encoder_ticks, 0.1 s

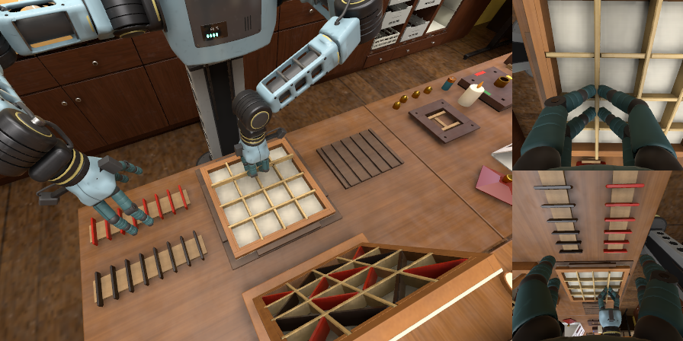R joints 123 78 -124 101 -68 81 20, 445 -353 173, 0 30 -95, -100 1 0, 112, tips 19 -66 131, 19 66 131, -19 66 131, -19 -66 131. L joints 95 1 -113 88 -84 68 84, 403 -60 45, 0 1 -100, 100 -1 0, 0, tips 19 7 130, 19 -9 131, -19 -8 131, -19 7 130. Torso joints 679. Base. Camera 767 -214 622, -51 22 -83, 42 91 -1
3442,2933,638,3192,1278,2965,2270,112,19,-66,131,19,66,131,-19,66,131,-19,-66,131,3124,2064,765,3044,1092,2822,3001,0,19,7,130,19,-9,131,-19,-8,131,-19,7,130,679,0,0,2048

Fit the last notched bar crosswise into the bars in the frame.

3442,2933,638,3192,1279,2965,2270,112,19,-66,131,19,66,131,-19,66,131,-19,-66,131,3115,2065,760,3043,1084,2810,3002,0,18,-18,115,19,31,98,-19,29,101,-19,-30,101,679,0,0,2048
